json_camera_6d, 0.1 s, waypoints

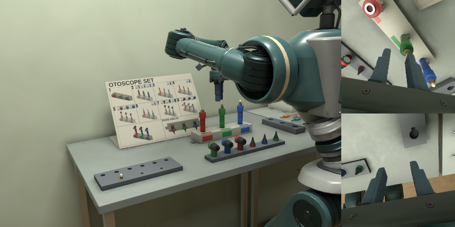R 520 -53 1310, 5 97 24, 89 -16 42, 40. L 207 -68 1323, 5 97 25, 43 -24 87, 26. Base. Camera 1248, -5 -97 -24
{"right": {"position": [0.520, -0.053, 1.310], "rotation": [-0.449, -0.195, 0.872, 0.892, -0.157, 0.424], "gripper": 0.040}, "left": {"position": [0.207, -0.068, 1.323], "rotation": [-0.900, -0.066, 0.430, 0.432, -0.244, 0.868], "gripper": 0.026}, "base": [0.000, 0.000, 0.000]}

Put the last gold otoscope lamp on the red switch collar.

{"right": {"position": [0.520, -0.053, 1.310], "rotation": [-0.440, -0.200, 0.875, 0.896, -0.159, 0.414], "gripper": 0.040}, "left": {"position": [0.138, -0.038, 1.258], "rotation": [-0.902, -0.063, 0.428, 0.430, -0.244, 0.869], "gripper": 0.026}, "base": [0.000, 0.000, 0.000]}
